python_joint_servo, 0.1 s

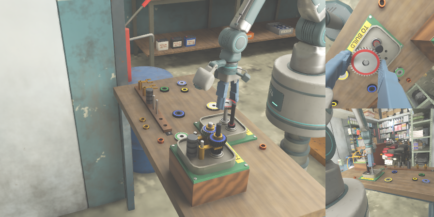R joints -26 29 117 2 27 78, 482 222 919, 10 7 -99, 81 57 12, 68. Torso joints 196. Base. Camera 846 1301 1567, -11 -85 -51, -99 13 0
arm.servo_j([-0.447, 0.508, 2.049, 0.041, 0.466, 1.366])
arm.gripper.move(0.068)
torso.move(0.196)
base.move(0.000, 0.000, 0.000)

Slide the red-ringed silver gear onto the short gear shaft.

arm.servo_j([-0.446, 0.557, 2.054, 0.045, 0.416, 1.359])
arm.gripper.move(0.060)
